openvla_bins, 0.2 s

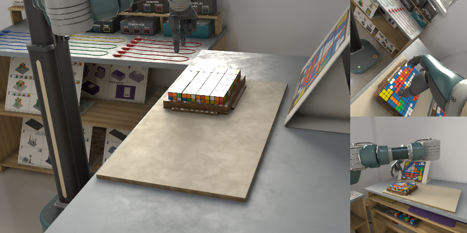R 10 -214 1461, 4 94 35, 12 -35 93, 80, tips 15 -1 125, 24 95 125, 6 94 125, -10 40 66, -22 39 60. Base. Camera 657, -6 -89 -46

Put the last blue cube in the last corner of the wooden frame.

121 125 112 137 172 149 212 128 128 128 128 128 128 128 128 128 128 128 128 128 128 128 128 128 128
